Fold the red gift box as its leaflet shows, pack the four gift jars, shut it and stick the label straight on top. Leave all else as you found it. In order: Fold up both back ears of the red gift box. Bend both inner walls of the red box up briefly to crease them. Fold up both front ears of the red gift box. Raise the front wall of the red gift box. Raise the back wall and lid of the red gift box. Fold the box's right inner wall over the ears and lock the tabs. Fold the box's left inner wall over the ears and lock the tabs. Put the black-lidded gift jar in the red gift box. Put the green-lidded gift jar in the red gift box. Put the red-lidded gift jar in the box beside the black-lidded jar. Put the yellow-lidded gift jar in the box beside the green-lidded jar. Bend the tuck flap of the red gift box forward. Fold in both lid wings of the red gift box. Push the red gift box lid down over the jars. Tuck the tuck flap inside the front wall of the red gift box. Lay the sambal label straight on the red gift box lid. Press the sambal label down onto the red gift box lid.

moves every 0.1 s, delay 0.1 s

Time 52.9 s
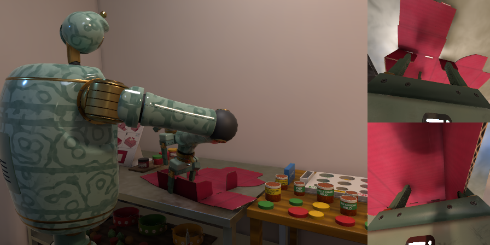C508 R498606542486597520427503432096e530533465 L491587575503600503573496569087e425531605

L525526530509500490500
L520530521508500491500
L514528513506500492500
L507518505504500495500
hold
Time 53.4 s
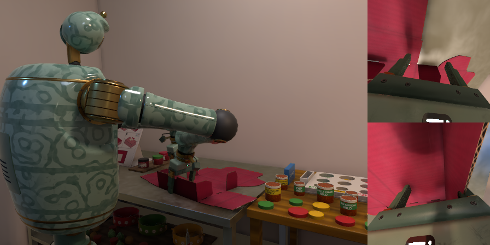C508 R498606542486597520427503432096e530533465 L501599586517597516571477567087e424539602

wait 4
L501501501
hold
L501501501
hold
hold
L505500502500502500500
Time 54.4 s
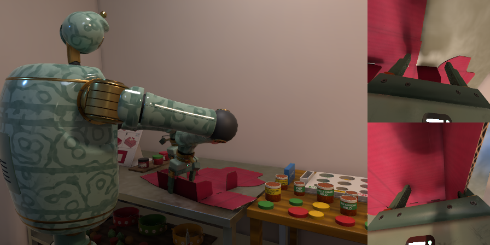C508 R498606542486597520427503432096e530533465 L501600586518597517570476567087e424541602

L511500502500503500500
L516501492
L518503482
L510503482
L500501488
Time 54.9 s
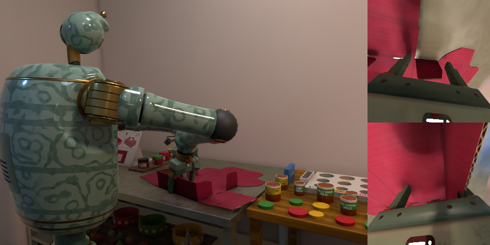C508 R498606542486597520427503432096e530533465 L508600582518597516572476565087e429541598

L492497492499500501500
L491494492498500502500
L489491490496500504500
L487488489495501506500
L485486486494501507500
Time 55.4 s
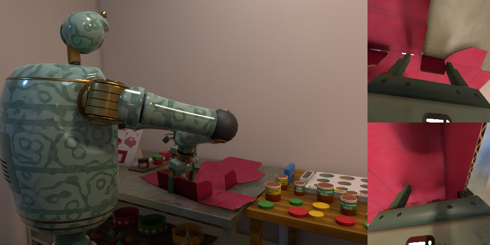C508 R498606542486597520427503432095e530533465 L504597578516598514573479566089e429540598

L482485484493501508500
L478488481493502508500
L475492480493504508500
L475498480494504508500
L477503480495502507500
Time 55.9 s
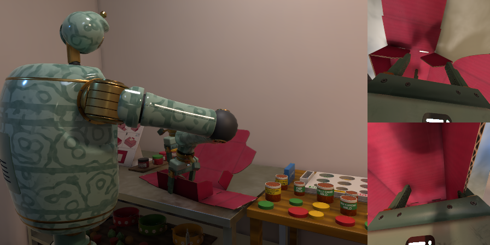C508 R498606542486597520427503432096e530533465 L495589570506600505576492564088e428534601

L480508482495500506500
R499505500 L483510486496500505481
R498495497 L488512489496497504500
R496481493 L494511495498494503500
R500458490 L497510497499494502500
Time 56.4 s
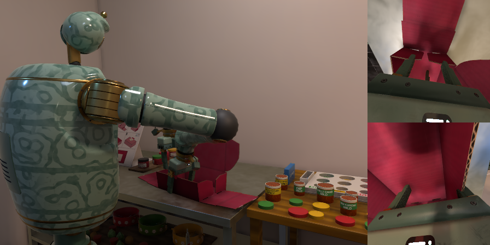C508 R498604541485597519427502432096e530532465 L489589564502600500575499566067e427534603

R506443487498501501500
R515444481498506501500
R523455475497514501500
R531474467495524501500
R537491461493531501460
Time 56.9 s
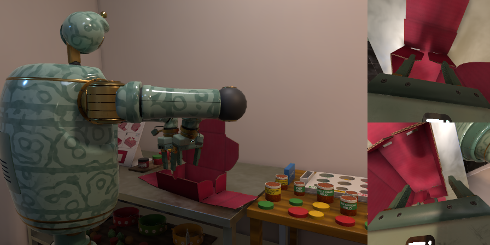C508 R505580532486597519418499443096e534517455 L489589564501600500572499569067e427533602

R539500459492535501460
R540501458492535501460
R540501458492535501460e495488464
R540502458492536501460
R541507462492535501483
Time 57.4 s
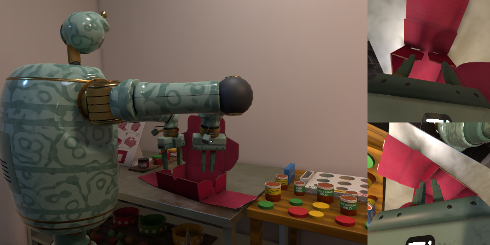C508 R525580510494599512400494502004e534511434 L489589564501600500572499569067e427533602

R542514466492535501500
R543520470493535501500
R543524472493534500500
R543528473493531500500
R540530475495525500500
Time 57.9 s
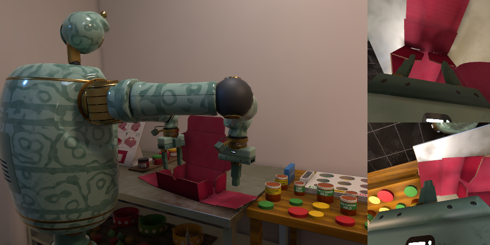C508 R547589493498600502421497561000e532511425 L489589564501600500572500569067e427533602

R528534483497515500500
R513534493
R503523499
R500509501500500499500
hold
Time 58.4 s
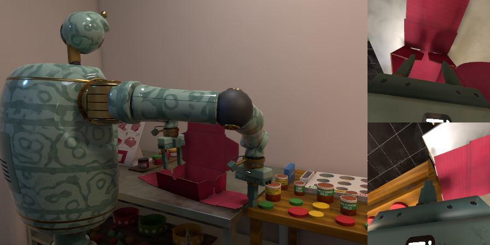C508 R557603487497600498433500574000e532518428 L489589564501600500572500569067e427533602

hold
hold
hold
R500505509501497499500
R500509516502495499500
R498505515503496500500
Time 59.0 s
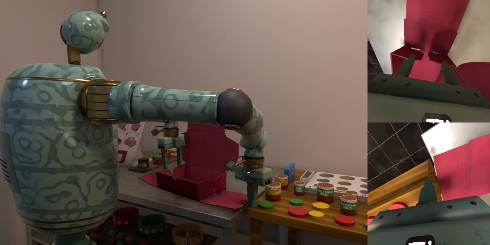C508 R557603489498600499432500574000e532518428 L489589564501600500572499569067e427533602

R496496510505499503500
R495487506508500507500
R494479506511500511500
R491472510514500513500
R487469515515500513500e497493488
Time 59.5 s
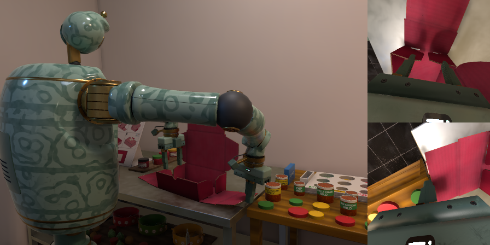C508 R555600494489599510431486571000e532519427 L489589564501600500572500569067e427533602

R483474520512500511500
R479482523508500508526
R479489521
R483492517
R491496510
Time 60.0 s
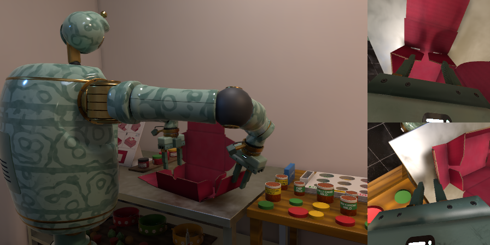C508 R547589502474593526435463566026e532516425 L489589563501600500572500569067e427533602

R495500506
hold
hold
hold
R492497509501500501508
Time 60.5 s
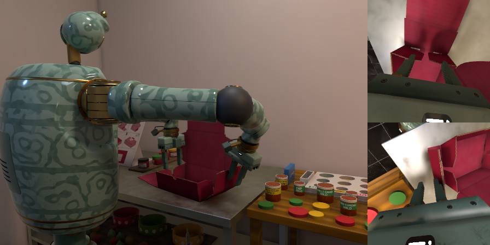C508 R545588505474593526435463566026e532516426 L489589563501600500572500569067e427533602

R484494517502500502520
R479494522502500502500
R477497523502500503513
R475501526503500503500
R474504527
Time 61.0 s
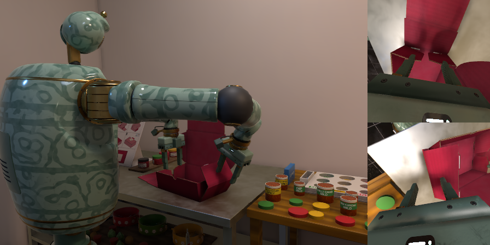C508 R537585512471591529437458565058e533516429 L489589563501600500572500569067e427533602

R475506525499499499500
R479507521495499496494e505495527
R487510513491500490500
R495513507489501484488
R500516504492502480500
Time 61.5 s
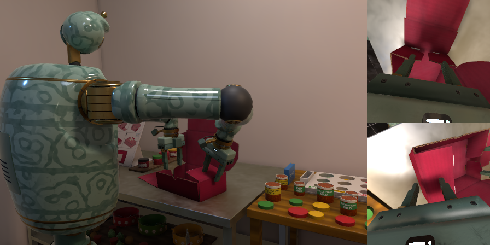C508 R526588523476594525435465567052e535515440 L489589563501600500572500569067e427533603

R503518503496503478500
R504519504500503477500
R505518504503502477500
R505517504506502479500
R505515504509501482500
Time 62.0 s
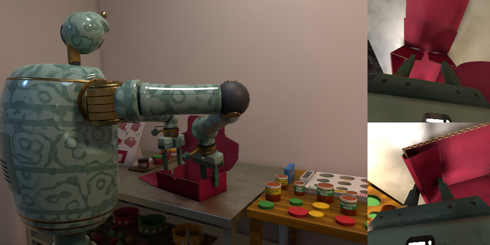C508 R527597526514597522430494571045e535514449 L489589564501600500572499569066e427533602

R506510504511501484500
R507505501511501487460
R509501496507500492460
R511499491502500497460
R507497495500500499491
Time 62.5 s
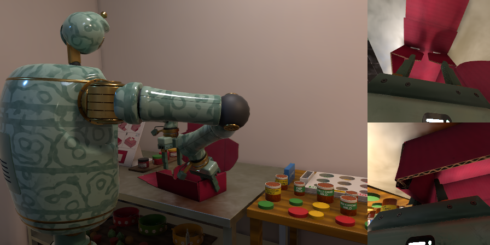C508 R530601526537585537430500572018e534521446 L489589564501600500572499569067e427533603

R504498498500500500495
R503505499501500501495
R503512499501500501495
R503516499
R503520499
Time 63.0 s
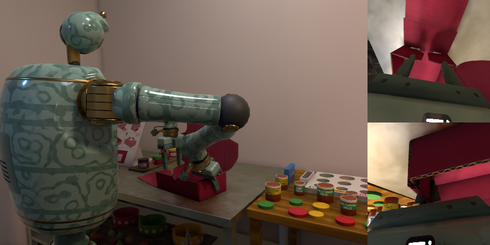C508 R531601525538585537430501571009e534521445 L489589563501600500572499569066e427534602

R502520498 L498510500500501502500
hold
hold
hold
hold
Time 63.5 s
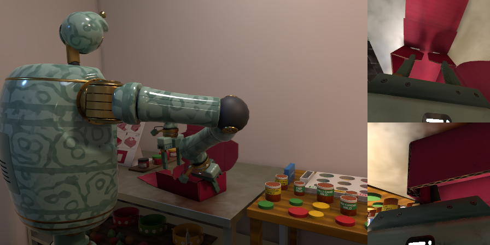C508 R531602525539584537429501571009e534523445 L489589564501600500572499569066e427534602

hold
R503518497
R503520496500502503500e498508501
R503520496e499506499
L499510499
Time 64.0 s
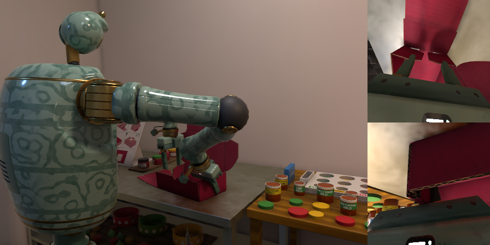C508 R531603525538585537430501571010e534523445 L488589564501600500572499569066e427533602

R503518496501501502500
hold
hold
R503511496501501502500 L486496500500493502500
R502505496500500503500 L474484503500484502500
R503503496 L469482511499476501500e476484521
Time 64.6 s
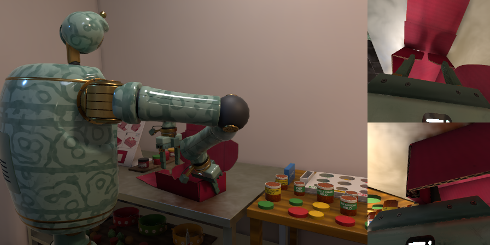C508 R531603525536586537429499571010e534522445 L485588564500600500567500574068e426533603

L470489520499470501460e471488520
R500503499 L471498526500467501460e468491519
L472501528500467501460e467492517
L472502527500467501470
L473502528500467501500
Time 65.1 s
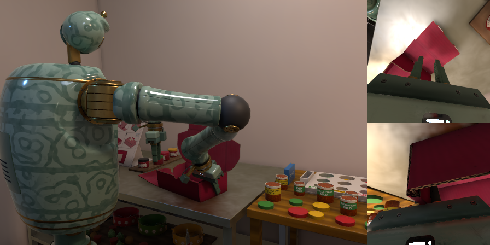C508 R532603524536586536430499571009e534522444 L470584575500600500519500598014e411526613

L473503528500468501500
L474504528500468501500
L476509526500468500500
L480516524499467500500
L489526518499467501500
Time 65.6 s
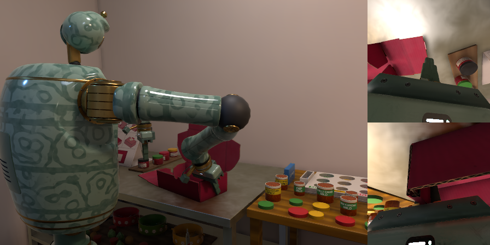C508 R532603524536586536430499571009e534522444 L456587588500600500461500592000e393523619

L499532511500469501500
L505536506501480501500
L505533504500491500500
L503521502
hold
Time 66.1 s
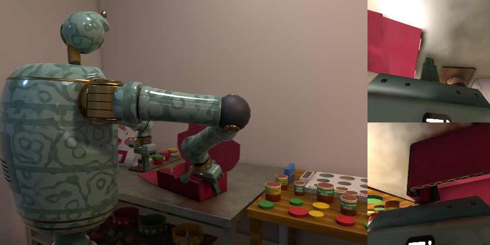C508 R532603524536586536430499571009e534522444 L456603593498600499430499571000e391530618

hold
L501499499
L502500499
L506504495
R501503500 L509507491500500499500
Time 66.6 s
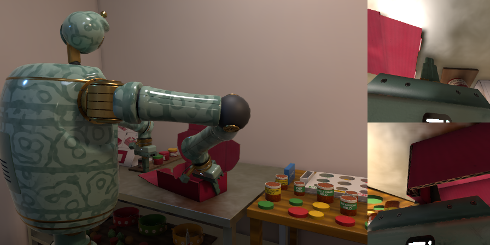C508 R532603524535586536430499571009e534522444 L456604593499600500430500571000e391531618

L509505490498500497500
L507498492495500494500
L507489493491500491500
L507481492489501489500
L511475488487501487500
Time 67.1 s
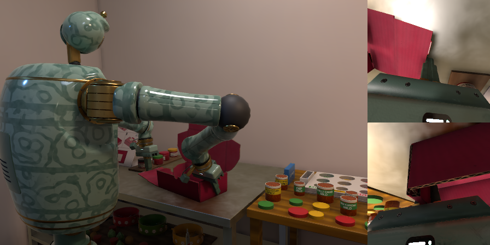C508 R532603524536586536430499571009e534522444 L461602589509599491431513571000e390533617

L514472484486500487500
L517475481489500490500
L519480479493500494526
L518486479496500497500
L514491484
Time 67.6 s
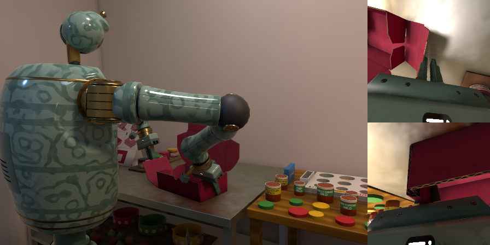C508 R532603524536586535430500571009e534521444 L468590581525593474435536567023e385531618

L508495490
hold
hold
hold
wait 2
L508498491499500499508
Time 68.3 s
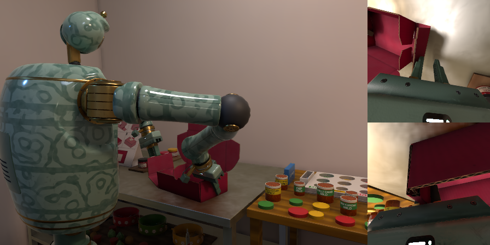C508 R532603523536587535430501571009e534521444 L471588578526593473435537566025e389531618

L515495483499500499520
L521495477498500498500
L522497476497501497513
L524501474497501497500
L525504473498500499500
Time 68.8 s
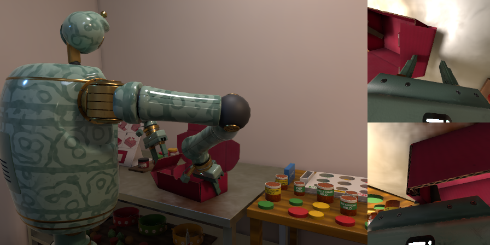C508 R532603523536587535430500571009e534521444 L479586570529591471436541565058e397532616

L523506474501500501500
L520506478505500504494
L513509487511499508500
L506513495516498509487
L503516500520498506500
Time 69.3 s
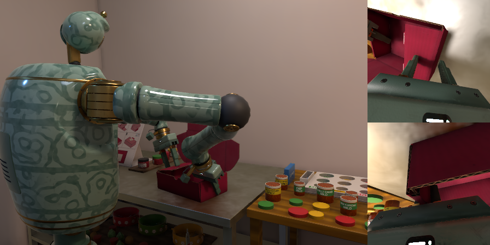C508 R532603524536587535430501571009e534521444 L490589559525594476434534567052e415533610

L503517504523497502500
L505517505523497498500
L505518505522498496500
L505517504520499493500
L504514504518499490500
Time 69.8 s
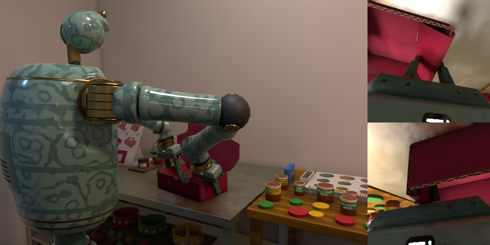C508 R532603524536587535430501571009e534521444 L492597560522596514430506572044e429530602

L503510504515500489500
L502505506512500489460
L496501509507500493460
L492498508502500497490
L494499507501500500490
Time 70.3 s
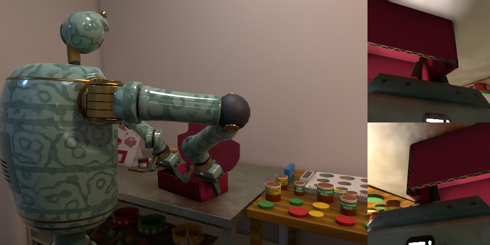C508 R532603523536587534430501571009e534521444 L492601563538585536430500572023e431534599

L497500505501500501490
L498507504501500501490
L498514502501500501492
L498518502500499502492
L500519500500500502495
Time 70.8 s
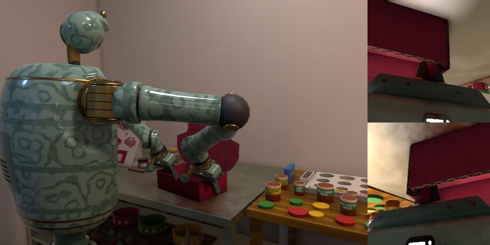C508 R532603524536587534430501572009e534521445 L491602565539584537430501572011e429534600

L499519501500500502495
L499518501499500502495
hold
hold
L498509500499499502500
L497501499499499503500
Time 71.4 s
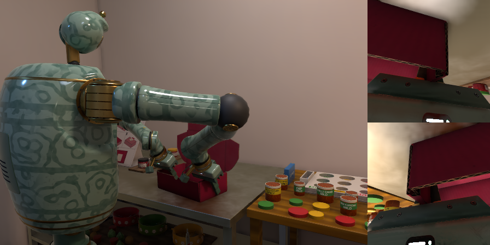C508 R532603524536587534430501572009e534521445 L491603565539584537431500572010e429535600

L497498499
hold
L499505500
L500513500
L499517500
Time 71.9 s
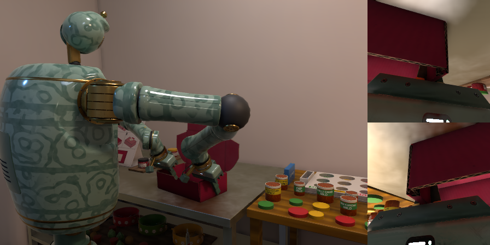C508 R532603524536587535430501571009e534521445 L490603565537585538430499571009e430535600

L499520500
L499520501500500500490
L499519501500500500500
hold
hold
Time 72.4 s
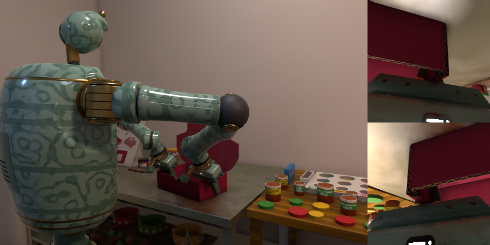C508 R532603524536587535430501571009e534521445 L490603564536586536430499572009e429535600

hold
hold
R502502501504500499521 L499513502501500498521
R503501502506500499500 L499508502
R503497502 L499503503
R502491499503500499500 L499495502502500498500
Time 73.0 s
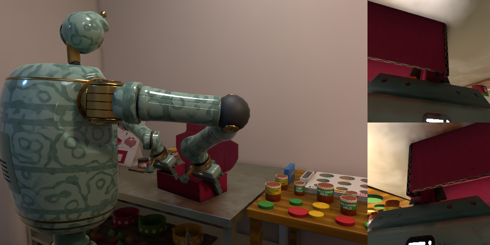C508 R532603524537586537430499571030e534522444 L490604564536586536430500572030e429536600

R496474494500500501500 L495478498498500502500e501483505
R489457489497499503500 L490459491492500507500
R485448485496499504500e499463487 L486448487489500511500
R488451482495499505500 L484450491489501511540
R504467474496500504500 L479466513493501507540
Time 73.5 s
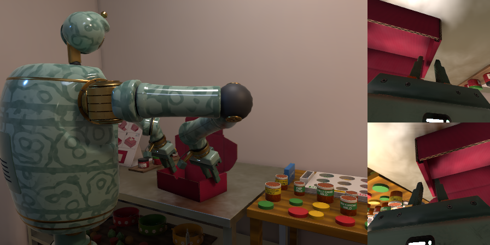C508 R529588520534587535430498571030e534512438 L487590562528592528430500571030e429525603

R521485465497500503500 L471486537498501503540
R530495459 L466497550500500501513
R532495459499500501500 L465498552500500500500
R526496465499500501500 L465498552
R519497475 L466498552501501500500
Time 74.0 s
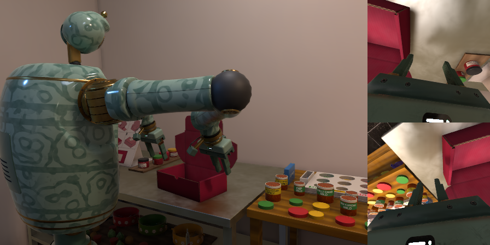C508 R539578503529590532430498571030e528508416 L472581579523595522430500572076e407519616

R511499486499500500500 L466499553
L467500552501500499500
L467503552501500499500
L467508550
R500500500 L473512541501500500500
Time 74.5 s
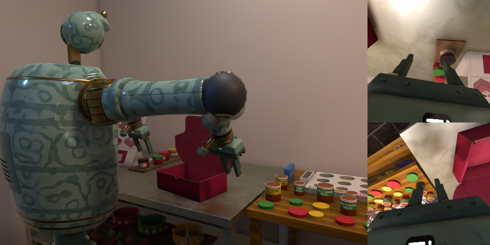C508 R544578496529591531430498571030e525509409 L454581605525594523431501573076e374518620

L480514531501500500500
L490510516
L496504506501500500500
hold
hold
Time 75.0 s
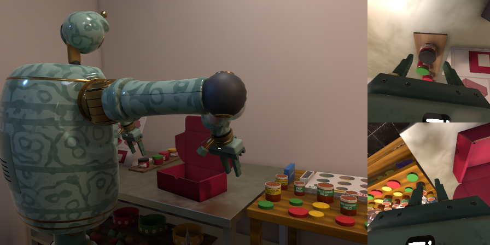C508 R544578496529591530430498571030e525509409 L445586618525594523431500573076e362519617

hold
hold
L500499498
hold
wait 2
L507510503
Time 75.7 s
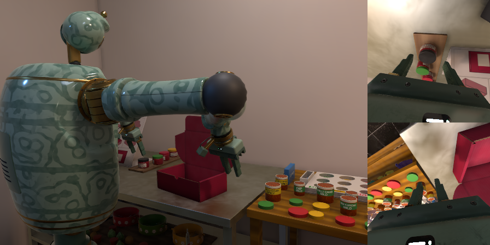C508 R544578496529591530430498571030e525509409 L445586618525594524431500573076e362519617

L514520506
L515526508
L511526507
L507522505500500499500
L504517504
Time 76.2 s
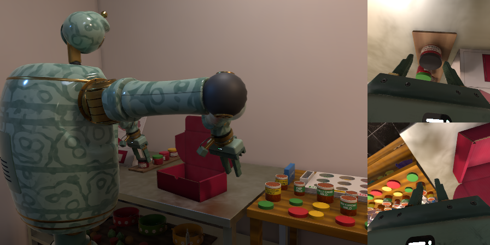C508 R544578496529591530430498571030e525509409 L451597621524594524431500573076e368523618

L502509502
L501503501
hold
L500499500500500500468
hold
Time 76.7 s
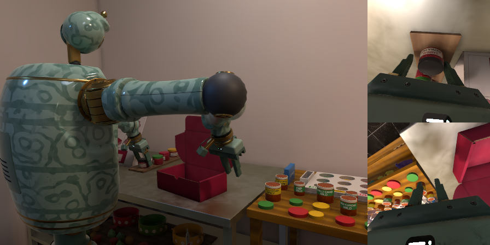C508 R544578496529591530430498571030e525509409 L451600622525594524431500573076e370525618

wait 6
L499499500
hold
hold
hold
L501484498
L502469495
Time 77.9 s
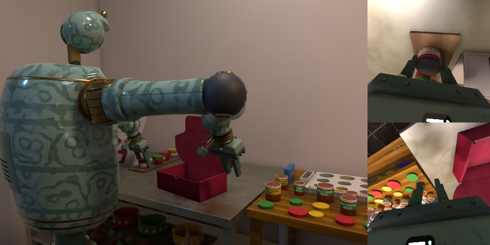C508 R544578496529591530430498571030e525509409 L451600622525594524431500573054e370525618

L504453488
L507447480
L515458464e522484504
L522476450
L527491442
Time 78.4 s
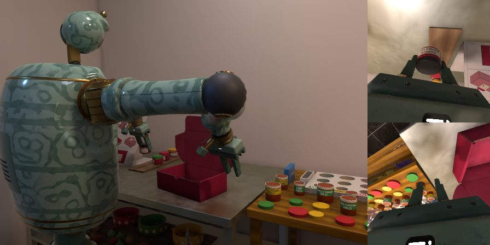C508 R544578496529591530430498571030e525509409 L456579611525594524431500573054e372518620

L530497442
L535500444
L539500447499499500500
L543501451
L546501454
